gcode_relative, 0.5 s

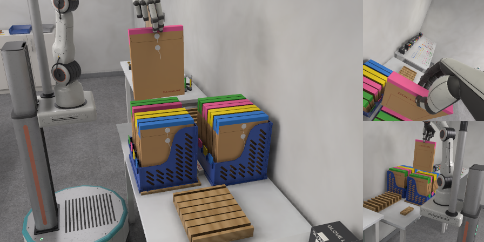R 459 -382 692, 15 -1 -99, -4 -100 0, 25, tips 21 43 176, 34 89 178, 9 89 178, -15 61 79, -31 59 72. Base. Camera 111 -1868 958, 27 87 -42, 96 -30 0

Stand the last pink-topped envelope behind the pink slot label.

G91 G1 X-17.7 Y-17.8 Z-26.4 A0.2 B0.0 C0.6 S9.8
